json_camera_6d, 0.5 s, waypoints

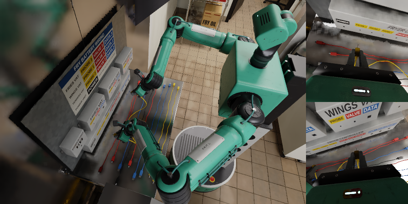R -118 -58 1076, -60 26 75, 40 -72 57, 14. L -205 189 1009, -63 33 70, 26 -76 59, 14. Base. Camera 1043, 5 -61 -79
{"right": {"position": [-0.118, -0.058, 1.076], "rotation": [-0.690, -0.646, -0.327, 0.403, -0.718, 0.568], "gripper": 0.014}, "left": {"position": [-0.205, 0.189, 1.009], "rotation": [-0.731, -0.556, -0.396, 0.259, -0.763, 0.593], "gripper": 0.014}, "base": [0.000, 0.000, 0.000]}

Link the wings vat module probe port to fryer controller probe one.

{"right": {"position": [-0.200, -0.046, 1.067], "rotation": [-0.721, -0.578, -0.382, 0.285, -0.750, 0.597], "gripper": 0.000}, "left": {"position": [-0.261, 0.201, 1.061], "rotation": [-0.726, -0.572, -0.382, 0.285, -0.755, 0.590], "gripper": 0.000}, "base": [0.000, 0.000, 0.000]}
